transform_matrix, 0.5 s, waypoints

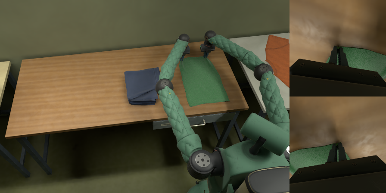R 1066 -91 145, 0 1 -100, 0 -100 -1, 7. L 1060 116 145, 1 0 -100, 0 -100 0, 6. Base. Camera -417 586 1656, 60 -6 -80, -13 -99 -2
right matrix: 1.000 0.000 0.002 1.066 0.000 -1.000 0.006 -0.091 0.002 -0.006 -1.000 0.145; gripper: 0.007
left matrix: 1.000 0.005 0.005 1.060 0.005 -1.000 0.002 0.116 0.005 -0.002 -1.000 0.145; gripper: 0.006
base: 0.000 0.000 0.000

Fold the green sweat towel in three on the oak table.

right matrix: 1.000 0.009 0.014 1.064 0.009 -1.000 -0.007 -0.089 0.014 0.007 -1.000 0.147; gripper: 0.002
left matrix: 1.000 0.001 0.002 1.057 0.001 -1.000 0.001 0.114 0.002 -0.001 -1.000 0.147; gripper: 0.008
base: 0.000 -0.001 0.000
